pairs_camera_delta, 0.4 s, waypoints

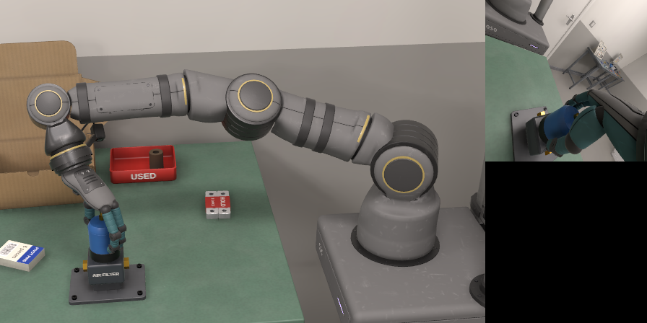R -217 116 1259, -1 88 48, 67 37 -65, 51, tips 12 7 105, 20 71 106, 5 71 105. Base. Camera 808, 1 -88 -48

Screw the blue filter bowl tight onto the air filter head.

position x=+0 y=-1 z=+0 rotation rx=+0.0 ry=+0.2 rz=-0.1 grip=-9 thumb thumb_x=+0 thumb_y=+5 thumb_z=+0 index index_x=+0 index_y=-4 index_z=+0 middle middle_x=+0 middle_y=-5 middle_z=+0
